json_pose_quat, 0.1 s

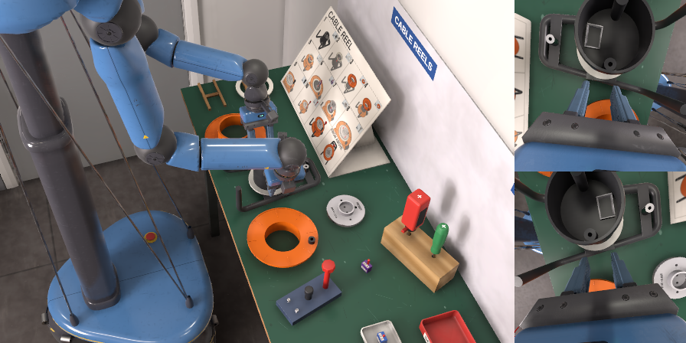R 427 -232 74, 1 30 -95, 100 -2 0, 40. L 429 -70 74, 0 -31 -95, -100 2 0, 40. Base. Camera 20 -1293 1496, 20 61 -77, 95 -31 0
{"right": {"position": [0.427, -0.232, 0.074], "rotation": [0.108, -0.706, -0.691, -0.110], "gripper": 0.040}, "left": {"position": [0.429, -0.070, 0.074], "rotation": [0.109, 0.693, -0.705, 0.110], "gripper": 0.040}, "base": [0.000, 0.000, 0.000]}

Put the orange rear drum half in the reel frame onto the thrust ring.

{"right": {"position": [0.435, -0.226, 0.121], "rotation": [0.124, -0.662, -0.730, -0.113]}, "left": {"position": [0.420, -0.071, 0.120], "rotation": [0.112, 0.730, -0.662, 0.126]}}
